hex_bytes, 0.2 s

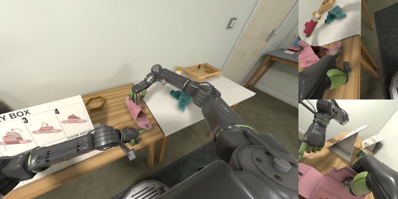R -75 433 437, -22 94 -26, -84 -32 -43, 0, tips 16 36 124, 23 50 125, 4 51 125, -12 61 120, -27 54 109. L -82 527 218, -3 100 -8, -56 -9 -82, 0, tips 31 -79 95, 27 -145 95, 5 -40 64, -10 -38 59, -22 -38 55. Base. Head -24 43. Camera 545, 0 68 73, 100 0 0

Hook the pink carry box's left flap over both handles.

8667E288483572D7BDFFF80080080080080080080080080080080080080080080080080B7B7800800800FFF8008008007F37FC7FB800800800800800800800800800800800800800800
